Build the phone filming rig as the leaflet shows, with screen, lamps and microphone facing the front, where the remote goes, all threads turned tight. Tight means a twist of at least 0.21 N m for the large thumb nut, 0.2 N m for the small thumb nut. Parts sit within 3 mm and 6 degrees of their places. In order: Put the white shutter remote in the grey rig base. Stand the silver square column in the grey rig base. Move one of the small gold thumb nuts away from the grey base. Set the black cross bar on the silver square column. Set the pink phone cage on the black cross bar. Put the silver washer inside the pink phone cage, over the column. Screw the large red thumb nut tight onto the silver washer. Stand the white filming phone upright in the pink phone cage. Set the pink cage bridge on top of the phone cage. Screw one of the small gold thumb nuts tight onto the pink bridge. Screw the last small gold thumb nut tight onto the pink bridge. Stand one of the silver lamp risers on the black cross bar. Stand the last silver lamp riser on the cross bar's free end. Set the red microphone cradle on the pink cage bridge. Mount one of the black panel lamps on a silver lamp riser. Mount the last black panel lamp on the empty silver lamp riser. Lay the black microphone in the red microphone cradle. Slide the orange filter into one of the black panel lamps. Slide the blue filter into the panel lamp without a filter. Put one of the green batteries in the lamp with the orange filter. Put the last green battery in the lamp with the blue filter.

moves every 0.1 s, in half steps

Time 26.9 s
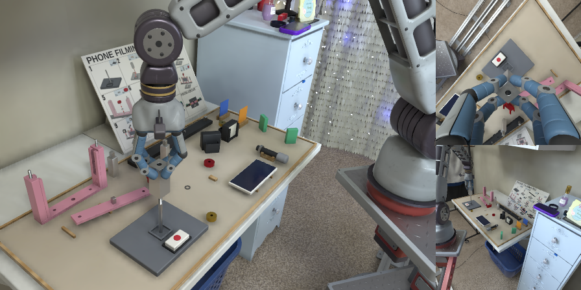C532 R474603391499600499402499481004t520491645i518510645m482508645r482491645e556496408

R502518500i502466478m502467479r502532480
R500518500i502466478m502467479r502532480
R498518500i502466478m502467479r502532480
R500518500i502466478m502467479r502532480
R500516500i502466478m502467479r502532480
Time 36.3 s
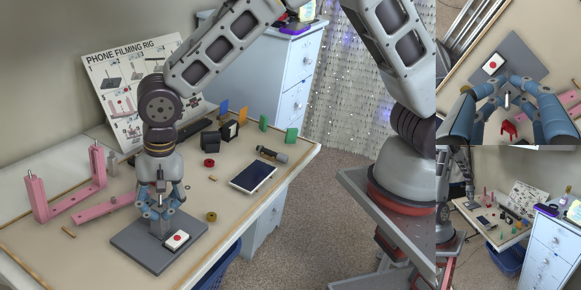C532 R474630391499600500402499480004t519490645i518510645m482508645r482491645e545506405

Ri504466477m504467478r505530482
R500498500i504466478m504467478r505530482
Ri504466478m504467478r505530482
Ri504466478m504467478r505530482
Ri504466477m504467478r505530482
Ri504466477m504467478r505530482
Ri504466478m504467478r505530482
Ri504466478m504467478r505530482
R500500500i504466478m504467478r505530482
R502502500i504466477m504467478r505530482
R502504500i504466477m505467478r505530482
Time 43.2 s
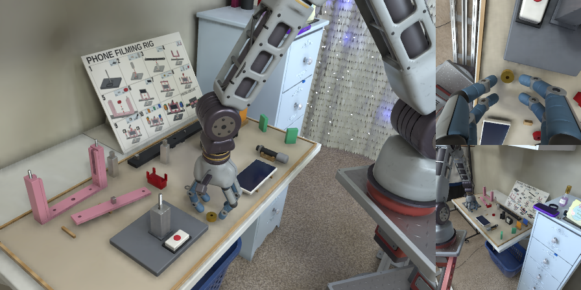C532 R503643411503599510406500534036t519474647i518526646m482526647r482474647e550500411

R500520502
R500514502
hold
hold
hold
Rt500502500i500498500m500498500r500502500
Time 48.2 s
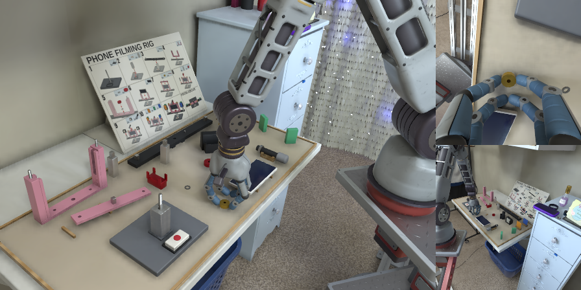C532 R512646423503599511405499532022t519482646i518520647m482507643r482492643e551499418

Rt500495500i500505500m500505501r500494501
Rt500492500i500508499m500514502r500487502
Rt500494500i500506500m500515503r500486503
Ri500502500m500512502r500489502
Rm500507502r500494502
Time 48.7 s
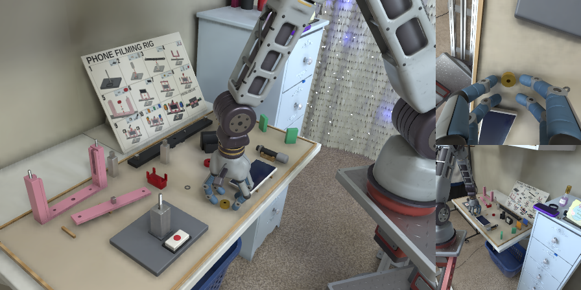C532 R512646423503599511405499532037t519474646i518527646m482522645r482478645e551499418

Rr500496501
hold
Rm500501500
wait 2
R500496500t500496500i500503500m500504500r500496500
R500490500t500494500i500505500m500506500r500494500
R498480504
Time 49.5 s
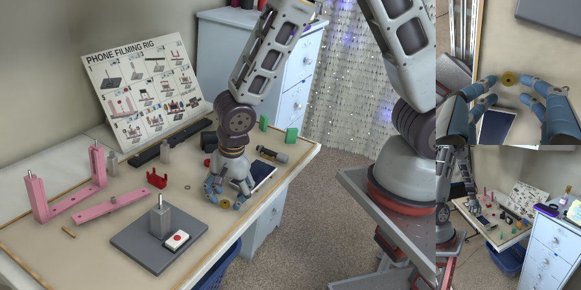C532 R512645423503599511405499532040t519472646i518528646m482527647r482472646e552498418

R495474510500502502500
R484468527
R474466544498504502500
R461466567498508502500
R451470584498512502500
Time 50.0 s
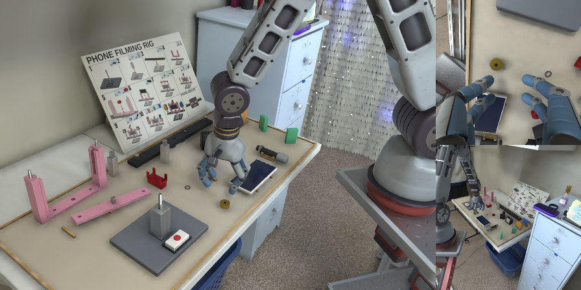C532 R507637431502600510406498535047t519468646i518531646m482531647r482468646e556495423

R440476600496512502500
R438478605496512502500
R435480609496512502500
R435482609496514504500
R435490609496514504500
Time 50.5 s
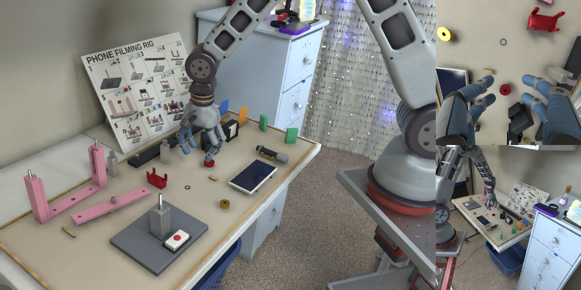C532 R491631458501600505411499545047t519468646i518531646m482531647r482468646e553500437

R435494609496512504500
R435504609496512502500
R440510606498512502500
R447516590498512502500
R456518573498510504500
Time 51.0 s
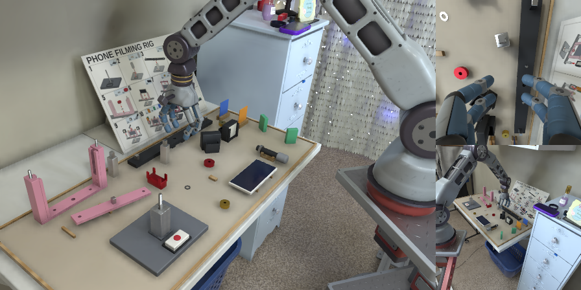C532 R477632482500600502416499554047t519468646i518531646m482531647r482468646e544512452

R470520552
R481516533500502502500
R491510515500502500500
R496506506
R500504500
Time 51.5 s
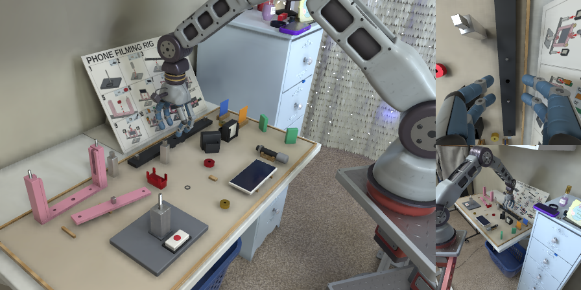C532 R471636492499600501418499558047t519468646i518531646m482531647r482468646e541519457

hold
hold
hold
R500504500
R500512500
R500524500
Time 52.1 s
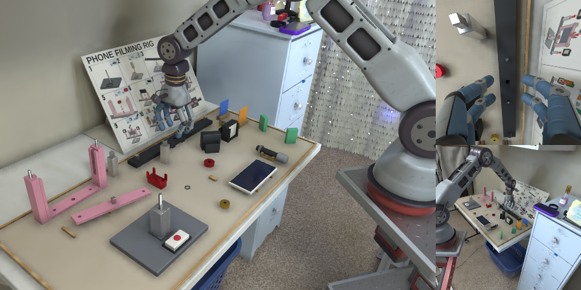C532 R471637492499600501418499558047t519468646i518531646m482531647r482468646e541519457

R500532500
R500536500
R500536500
R500528500
R500518500
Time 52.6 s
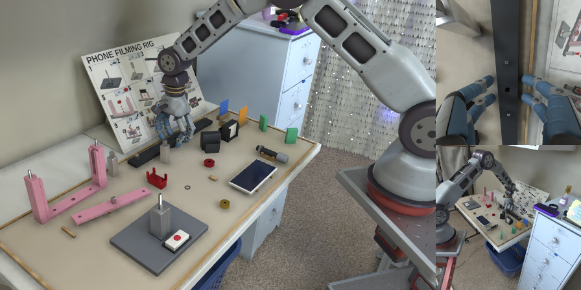C532 R471645492499600501418499558047t519468646i518531646m482531647r482468646e538523459

hold
R500504500
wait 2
Rt500503500i500497500m500497500r500503500
Rt500507500i500493500m500493500r500507500
Rt500510500i500490500m500490500r500510500
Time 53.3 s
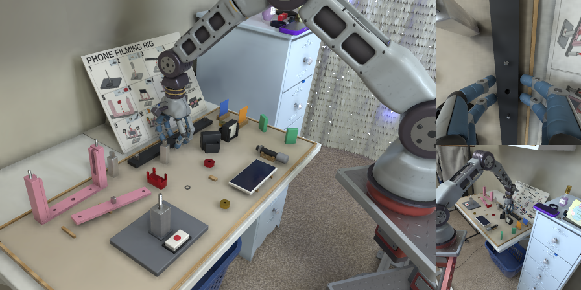C532 R471646492499600501418499558038t519473646i518527646m482527647r482473646e537524459

Rt500503499i500496499m500496499r500504499
Rt500510496i500485495m500485495r500515495
Rt500520492i500472488m500472488r500528488
Rt500525489i500465483m500464483r500536483
hold
Rt500524490r500534484
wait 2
R500494500
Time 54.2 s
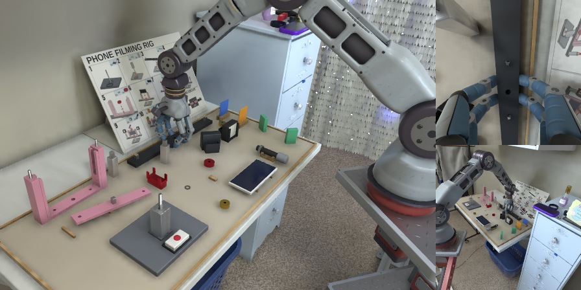C532 R471646492499600501418499558030t519477645i518523645m482523645r482477645e537524459

R500486500
R500466498
R501448492
R502424478
R501416462
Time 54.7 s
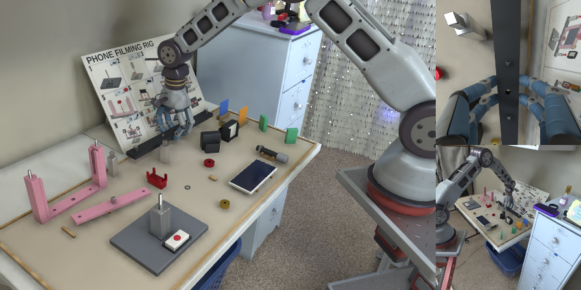C532 R471637490499600501418499558030t519477645i518523645m482523645r482477645e541518456

R501418438
R501432416498498498500
R502450396
R503466384
R504478374500500500500
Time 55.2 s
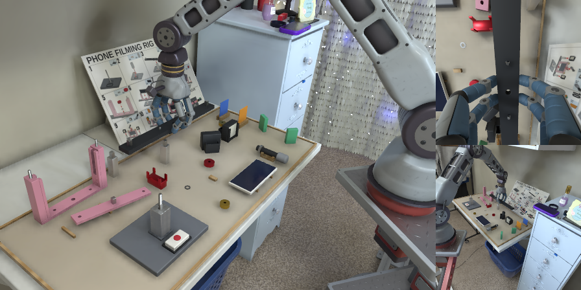C532 R472622471500600500418500557030t519477645i518523645m482523645r482477645e547506443

R504480372
R502480372
R504480374
R504480374
R504482374
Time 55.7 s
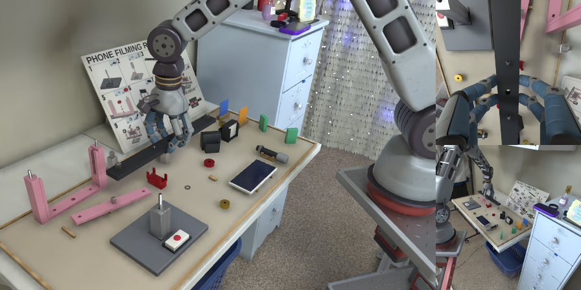C532 R473617436499600501418499557030t519477645i518523645m482523645r482477645e550500427

R502482374500498500500
R502482374
R502484374
R503488380
R504496396
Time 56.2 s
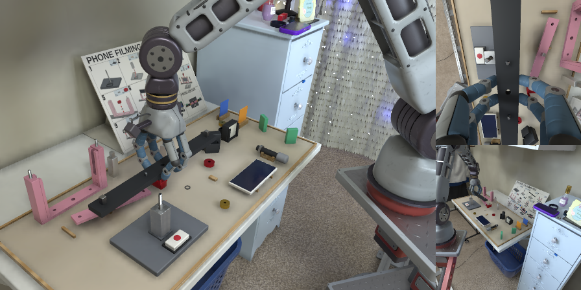C532 R473613407499600501417499556030t519477645i518523645m482523645r482477645e552498412

R502504418
R500510446
R500510468
R501508488
R500506496
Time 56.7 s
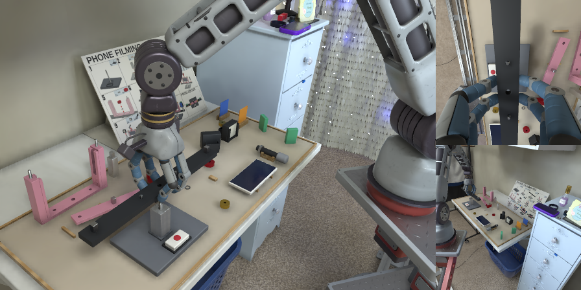C532 R474615391499600501417499556030t519477645i518523645m482523645r482477645e551500406

hold
hold
hold
R500504500
R500508500
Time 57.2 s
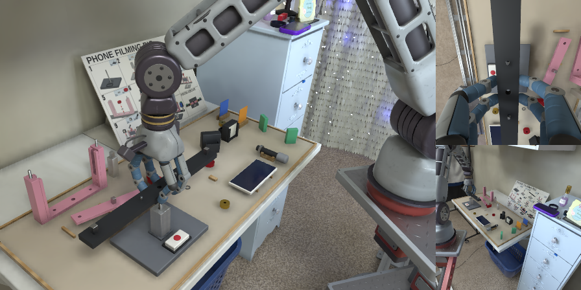C532 R474615391499600501417499556030t519477645i518523645m482523645r482477645e551500406

R500514500
R500516500500498500500
R500522500
R500526500
R500524500
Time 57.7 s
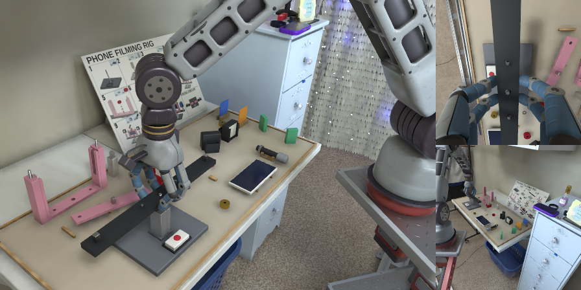C532 R474621391499600501417499556030t519477645i518523645m482523645r482477645e549502406

R500516500
R500508500
hold
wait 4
R500502500
R502504500
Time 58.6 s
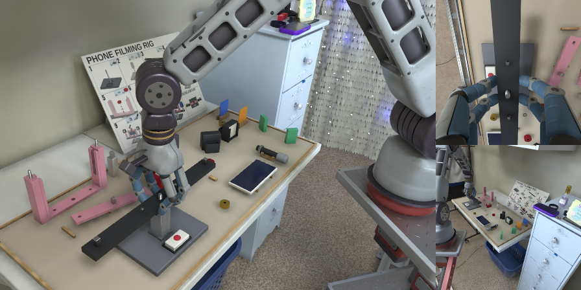C532 R474623391499600501417499555030t519477645i518523645m482523645r482477645e548503406

R502508500
R500510500
R500512500
R500512500
R500510500
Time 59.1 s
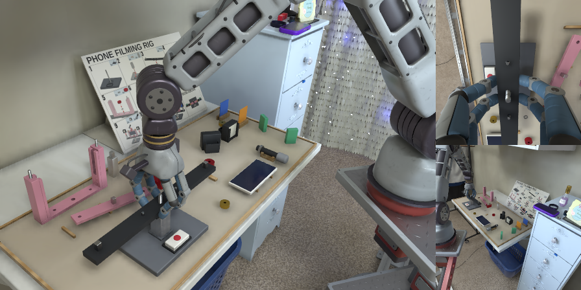C532 R474626391499600501417499555030t519477645i518523645m482523645r482477645e546504405

R500506500
hold
R500500500
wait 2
Rt500512497i500481494m500481494r500518494
R500502500t501500500i500499500m500499500r500501500
Rt500499500i500501500m500501500r500499500
R500502500
hold
Rt500499500i500501500m500501500r500500499
Rt500496500i500504500m500504500r500496500
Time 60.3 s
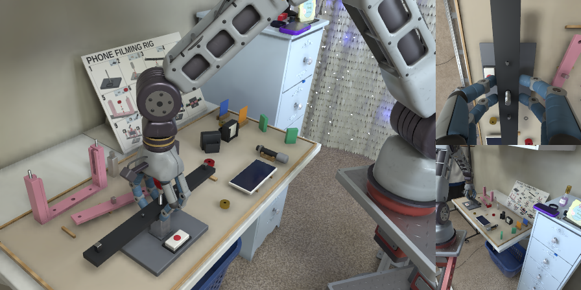C532 R474627391499600501417499555035t519474646i518525646m482525646r482475645e546504405

Rt500494500i500507500m500507500r500494500
Rr500495501
Rt500498501i500503501m500503501
hold
hold
R500494500
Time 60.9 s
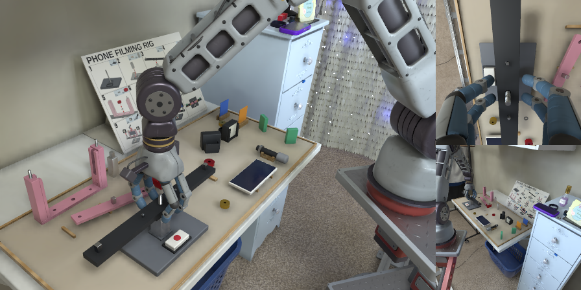C532 R474627391499600501417499555047t519469647i518531647m482531647r482469646e546505405

R500486500
R498472502
R496460504502496502500
R487448511504488506500
R480444521509476511500
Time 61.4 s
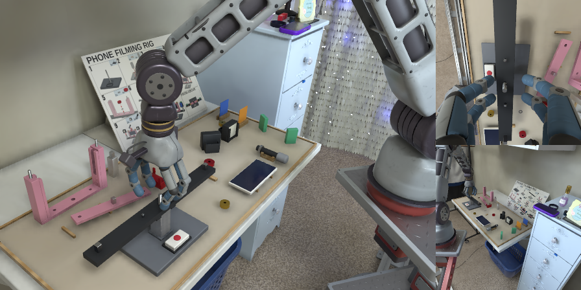C532 R472618393496600502414496551046t519469647i518531647m482531647r482469646e549501406

R467452532515466515500
R459462537521458520500
R455478543525452520500
R454488545527450520500
R452494544529450518500
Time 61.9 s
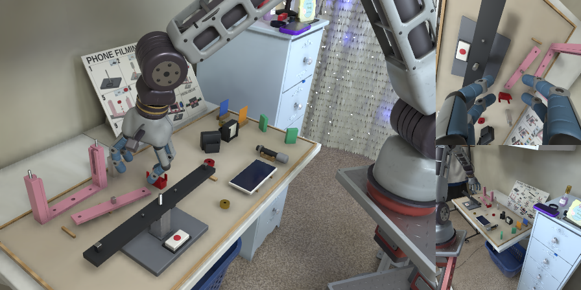C532 R461611403477596516404475512046t519469647i518531647m482531647r482469646e553498408

R452494544533452517500
R452496544535452515500
R452496546537454515500
R452496546539454513500
R452496544541456511500
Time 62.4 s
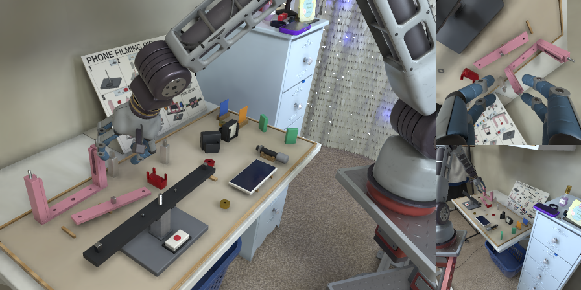C532 R448609415456585531412468464046t519469647i518531647m482531647r482469646e551500408

R450496544543458509500
R450496546543460509500
R450496546546462508500
R454496545548464506500
R457498541546468506500
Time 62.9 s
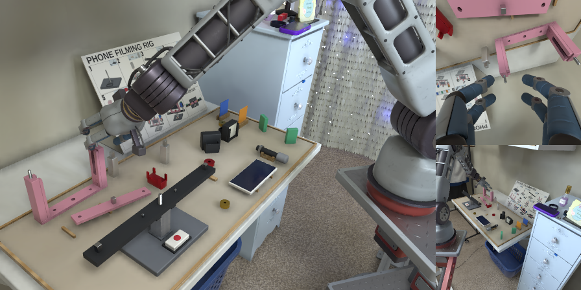C532 R436607427439567543433486427046t519469647i518531647m482531647r482469646e546504410

R461502537540474503500
R470506526530482502500
R483508517520488502500
R491508507510494503500
R498508504
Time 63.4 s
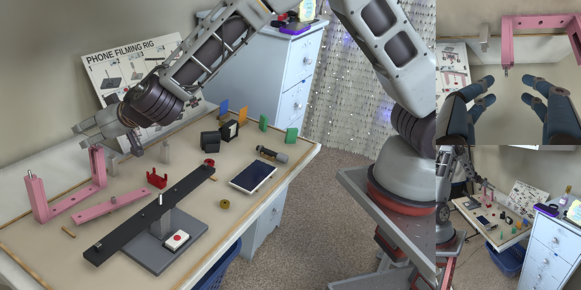C532 R430609432433557547442500418046t519469647i518531647m482531647r482469646e541508411

hold
hold
hold
R500504500t500504500i500496500m500496500r500503501
R500510500t500503499i500496499m500496499r500503500
R500520500t500510497i500485496m500485496r500515496
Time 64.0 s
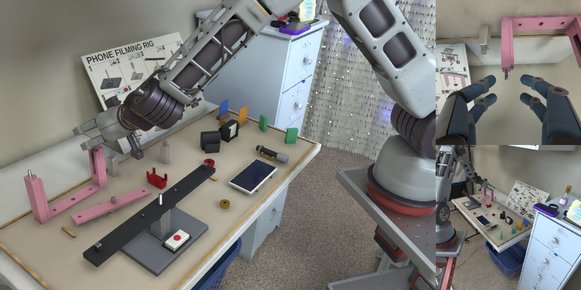C532 R430610432433557547442500418039t519472646i518528646m482528646r482472646e540509410

R500526500t500501500i500498500m500498500r500502500
R500534500t500504500i500494499m500494499r500506499
R500540500t500497502i500505502m500505502r500495502
R500546498m500504501
R500544498
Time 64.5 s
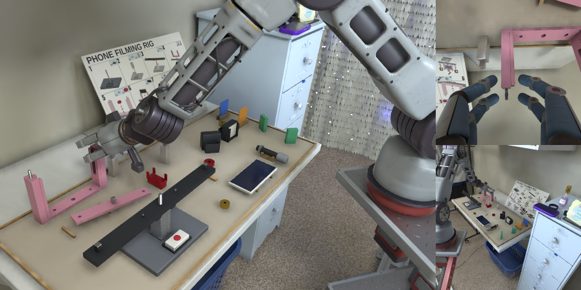C532 R430619432433557547442500418035t519474647i518525646m482525646r482475646e536514410

R500540500
R500532500
R500522500
R500514500
hold
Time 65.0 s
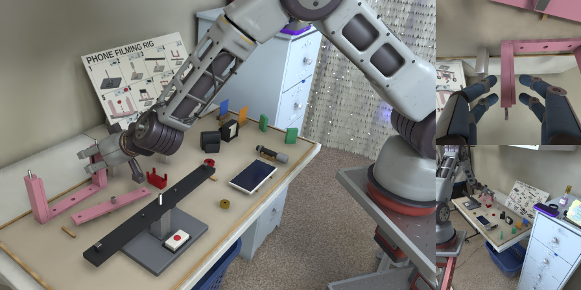C532 R430626432433557547442500418037t519473647i518526647m482527646r482473647e533518409

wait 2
Rt500503500i500498500m500499500r500502500
Rt500506500i500495500m500495500r500505500
Rt500509500i500491500m500492500r500509500
Rt500507500i500490500m500489500r500510500
Rt500506500i500495500m500494500r500505500
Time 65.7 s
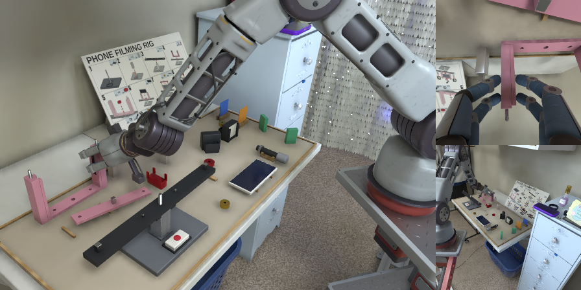C532 R430626432433557547442500418023t519481647i518520647m482521646r482479647e533518410

Rt500501500i500499500m500495500r500505500
Rt500507497i500491497m500492497r500508497
Rt500516493i500477490m500478490r500522490
Rt500524488i500467482m500468482r500532482
Rr500531483
Ri500468483
Rt500524488i500466482m500467483r500532483
Ri500466481m500467482r500533482
hold
R500496500
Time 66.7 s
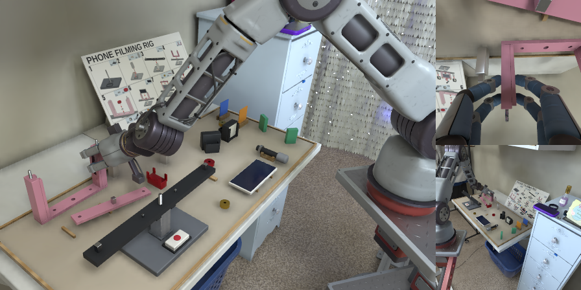C532 R430626432433557547442500418017t519484646i518516646m482517646r482484646e533518410

R500490500
R506478496
R515460493500500500500
R535446485
R558438474
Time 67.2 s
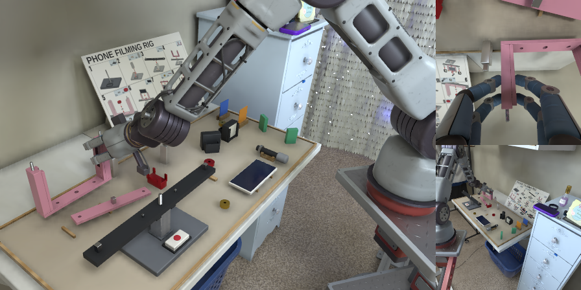C532 R435618430433557547442500418017t519484646i518516646m482517646r482484646e537513409

R581436464500498500500
R595438459
R604442454498498500500
R608444452
R608444454
